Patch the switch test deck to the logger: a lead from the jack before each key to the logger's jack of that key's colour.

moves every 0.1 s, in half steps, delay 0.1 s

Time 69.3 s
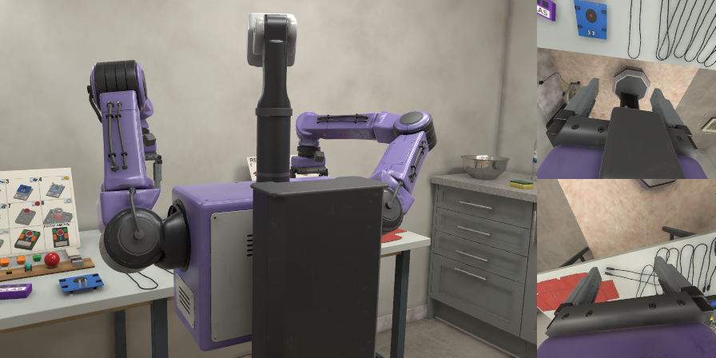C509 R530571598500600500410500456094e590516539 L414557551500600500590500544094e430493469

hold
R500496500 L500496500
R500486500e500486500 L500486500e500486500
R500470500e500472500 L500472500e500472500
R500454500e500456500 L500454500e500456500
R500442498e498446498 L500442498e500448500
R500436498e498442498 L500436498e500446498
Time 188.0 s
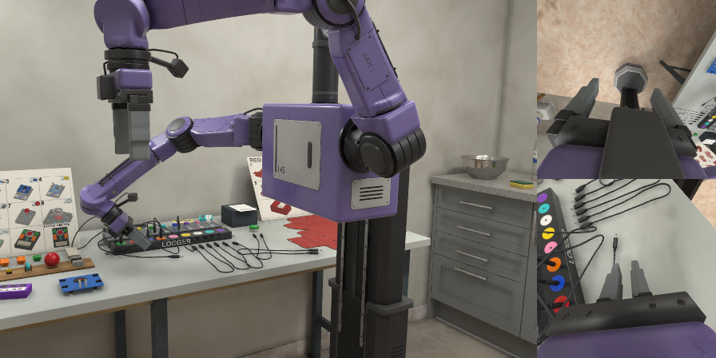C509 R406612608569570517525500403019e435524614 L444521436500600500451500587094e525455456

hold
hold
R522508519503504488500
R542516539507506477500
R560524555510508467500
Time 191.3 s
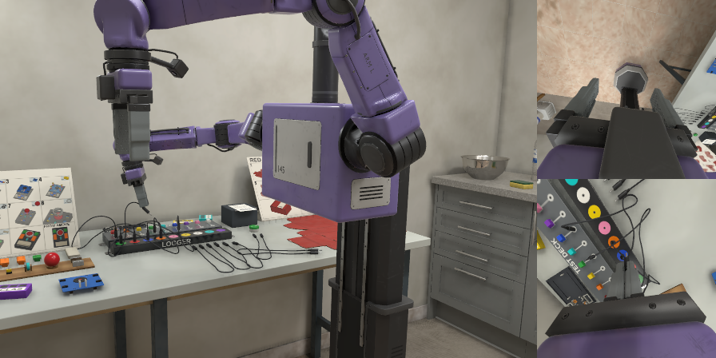C509 R393586642517598503511501401005e467525645 L444521436500600500451500587094e525455456

R421532578505528579500
R441562562508534577500
R461584546510538572500
R481594526512536560500e568558501
R493590509509530543500e551548496
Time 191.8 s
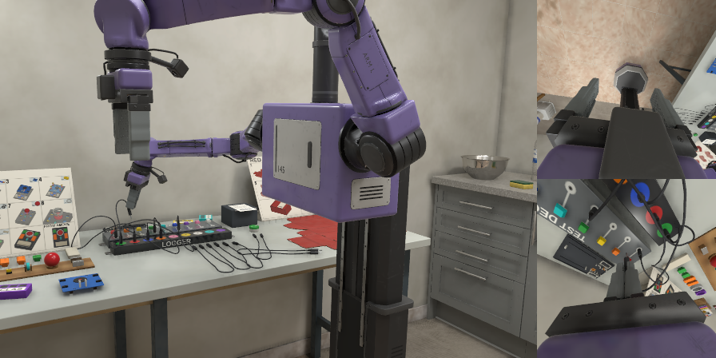C509 R378594658465593509487505401005e481536648 L444521436500600500451500587094e525455456

R502564496507518527500
R507536489
R510512483
R512504483
R509504487
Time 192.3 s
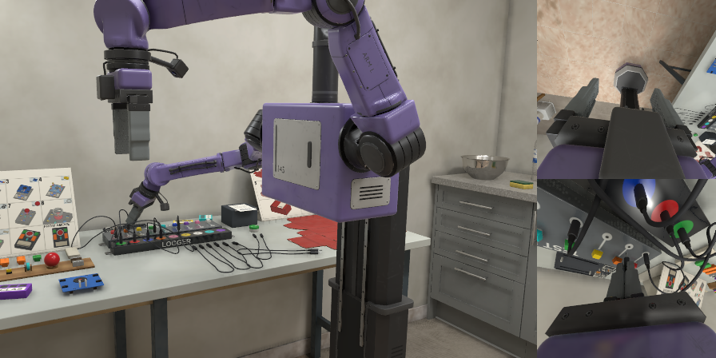C509 R378606657448583519473505404005e488542647 L444521436500600500451500587094e525455456

R505510492
R502516498
R500520500
R500516500
hold
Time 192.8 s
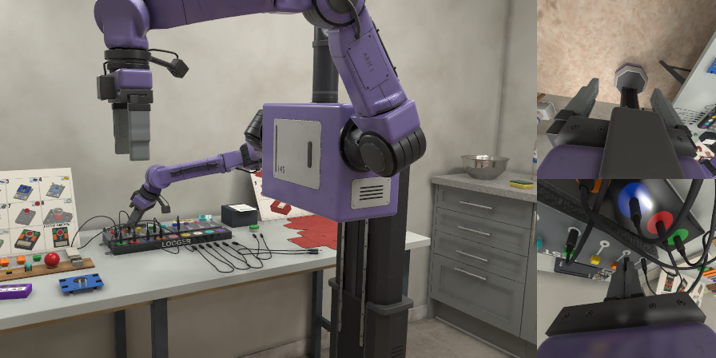C509 R379608656448584519473505404005e489543647 L444521436500600500451500587094e525455456

hold
hold
hold
R500518502
R500530502
R500540502
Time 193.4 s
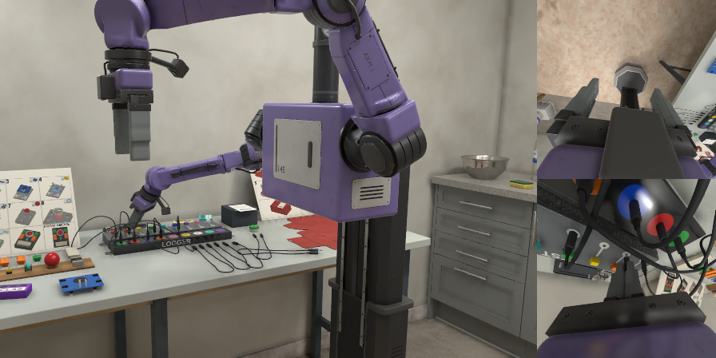C509 R379609656448583519473505404005e489543647 L445521436500600500451500587094e525455456

R502542502
R502538502
R502530502
R502514504e498504500
R502498504
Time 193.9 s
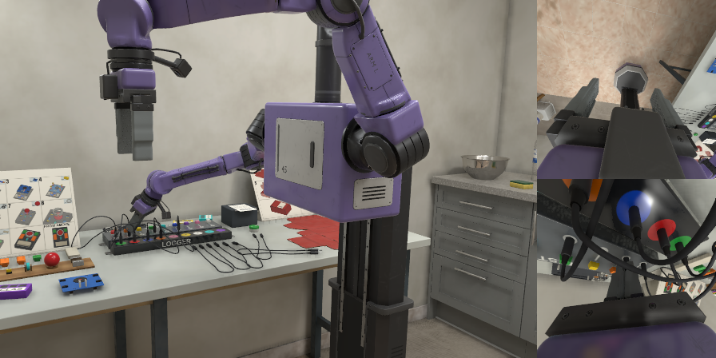C509 R379611655445581520473505404005e488543647 L446521435500600500451500587094e525455456

R502494504
hold
hold
hold
hold
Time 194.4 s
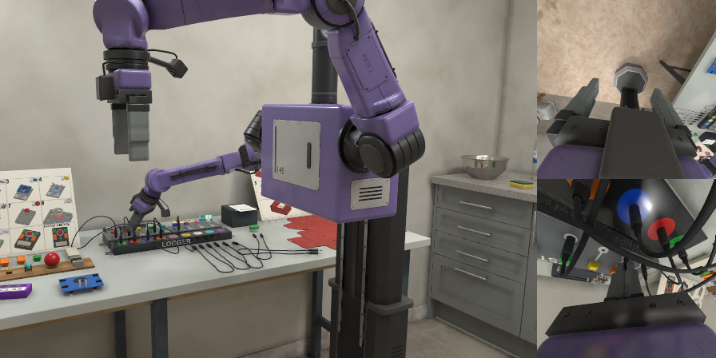C509 R379611656449584518473505404005e488543647 L444521436500600500451500587094e525455456

hold
hold
R502494500502500500514
hold
hold
hold
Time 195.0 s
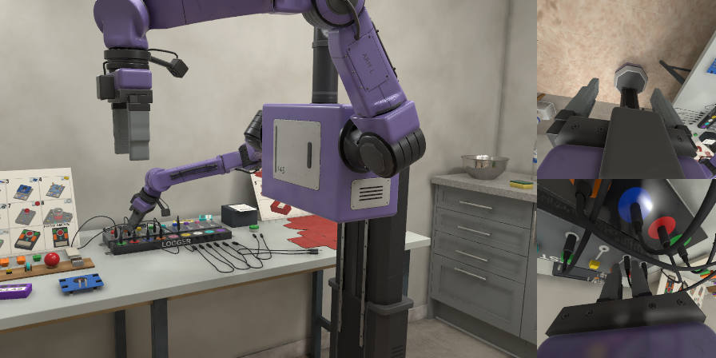C509 R379610656449584519473505404019e488543647 L444521436500600500451500587094e525455456

R504492498
R513470491
R522446482498490500500
R532430469496468496500
R534430462497446488500e538488506
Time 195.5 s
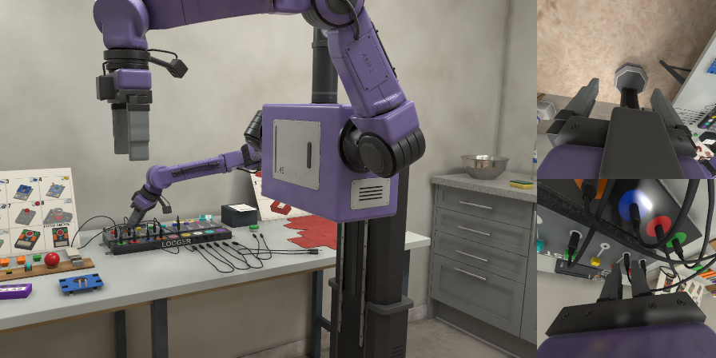C509 R380607655449584518474505404019e491542648 L444521436500600500451500587094e525455456

R533438457498426482500e522488504
R529448453498416478500e502486504
R528456449501410476500e487482505
R528460443505408474500e473476505
R531462435509408475500e463474504
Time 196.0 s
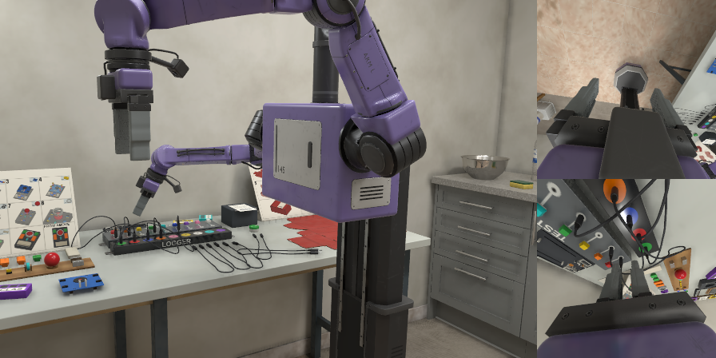C509 R387594646456590494523504403019e495540649 L445521436500600500451500587094e525455456

R528468443509422477500e463474504
R518478460506450485500
hold
hold
hold
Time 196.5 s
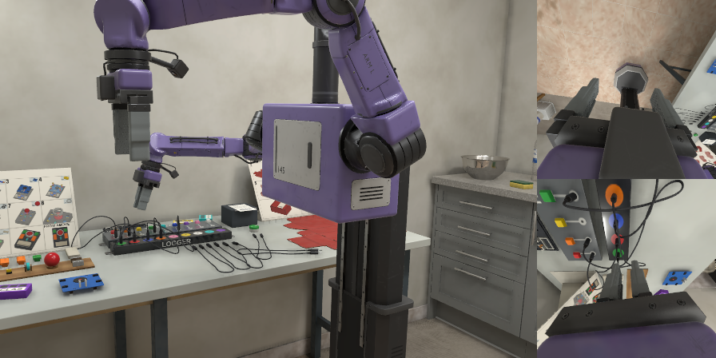C509 R392588636475595482565502424019e489535650 L444521436500600500451500587094e525455456

hold
hold
B500500494
R500500500 B500500482
R502500502 L500500502 B500500467
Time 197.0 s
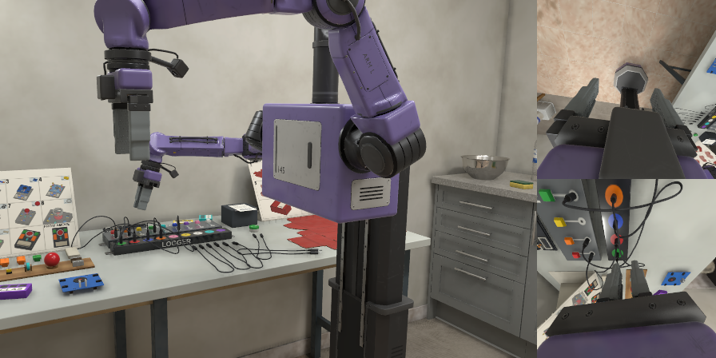C509 R392588636476595482566502425019e490535650 L444521436500600500452500588094e525455456

B500500453
R503502506 L499498506 B500500441
B500500432
L500500502 B500500426
B500500422
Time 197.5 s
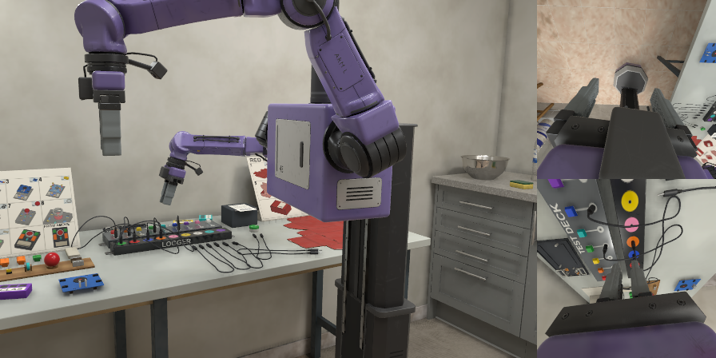C509 R412588661473595486552502415019e510535657 L429521455500600500467500594094e512455461

R502498500 L500500500 B500500420
B500500422
B500500426
B500500433
B500500443
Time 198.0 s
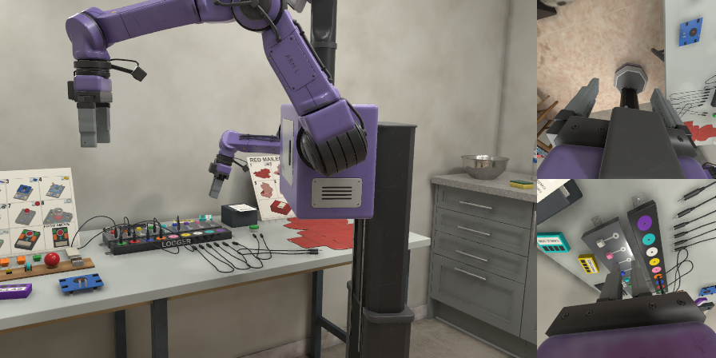C509 R452588692470595494527502404019e545535661 L412521489500600500494500600094e493455472

R498500498 B500500455
B500500468
R496500498 L498500496 B500500482
R496498498 L498500496
R494498495 L499500494
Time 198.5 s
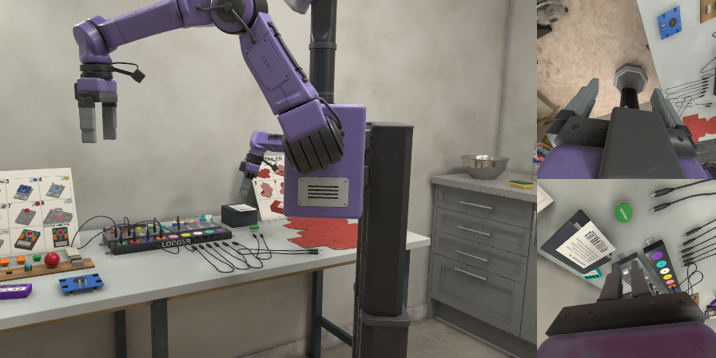C509 R476588704469595498512502401019e564535660 L406521509500600500509500600094e484455480

hold
hold
L502500500
R502500502
hold
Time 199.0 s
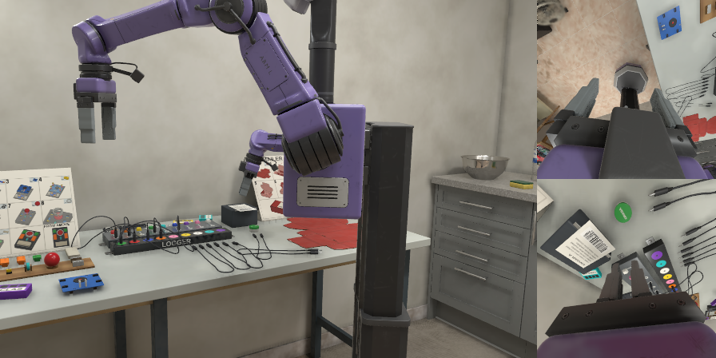C509 R476588703469595498512502401019e564535660 L406521508500600500509500600094e485455480

hold
hold
R498500496501484490500
R497502488504466480500
R491504469509444469500
R486508448514432463500
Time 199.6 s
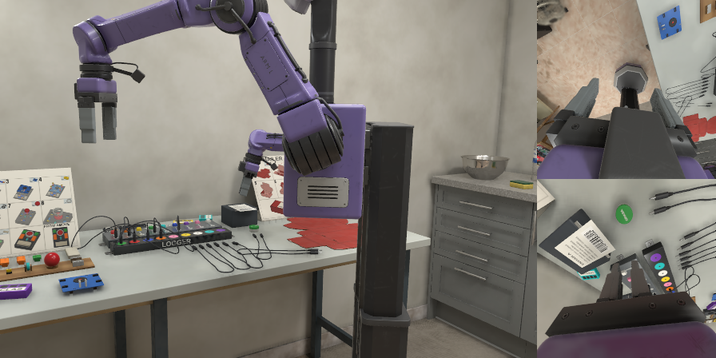C509 R476588703474596497520502402019e562534661 L407521508500600500509500600094e485455480

R478510423518424460500
R474514403522420460500
R470518386526420463500
R468522374530422467500
R464524367533426473500
